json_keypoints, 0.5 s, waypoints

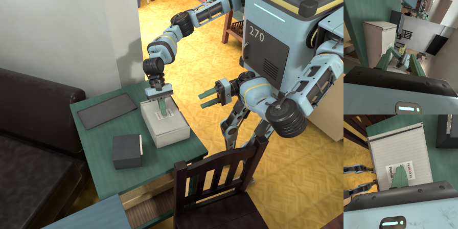R 557 -20 92, 2 50 -87, 100 -4 0, 0. L 410 60 169, 96 -11 -25, 25 -3 97, 50. Base. Camera 837 669 856, -29 -63 -72, -91 42 0
{"right": {"points": [555.0, -79.9, 195.8, 547.4, -20.0, 91.6, 567.4, -20.7, 91.6]}, "left": {"points": [295.0, 73.5, 199.2, 419.1, 59.2, 203.5, 401.8, 61.2, 135.4]}, "base": [0.0, 0.0, 0.000]}

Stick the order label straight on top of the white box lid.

{"right": {"points": [540.5, -79.8, 201.2, 532.5, -19.9, 97.1, 552.9, -20.6, 97.1]}, "left": {"points": [294.5, 73.2, 199.0, 418.7, 59.2, 203.4, 401.5, 61.2, 135.3]}}
